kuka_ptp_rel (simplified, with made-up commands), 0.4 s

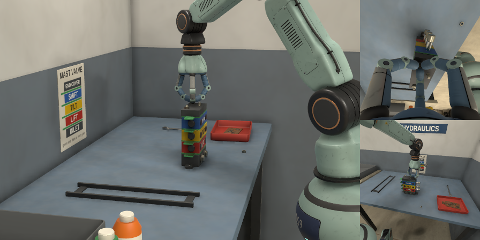R joints 61 22 90 11 66 157, 245 -435 183, -1 4 -100, -74 67 4, 7, tips 0 -12 132, 10 6 132, -10 6 132. Torso joints 199. Base. Camera 583 1232 505, -17 -96 -22, -98 17 0

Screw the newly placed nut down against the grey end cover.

PTP_REL {A1 -0.04, A2 -0.10, A3 0.15, A4 -0.14, A5 -0.17, A6 8.25}
GRIP(14.7)
SET_thumb({thumb_x 0.0, thumb_y -13.3, thumb_z 5.9})
SET_index({index_x 16.1, index_y 11.3, index_z 10.6})
SET_middle({middle_x -17.0, middle_y 10.4, middle_z 11.4})
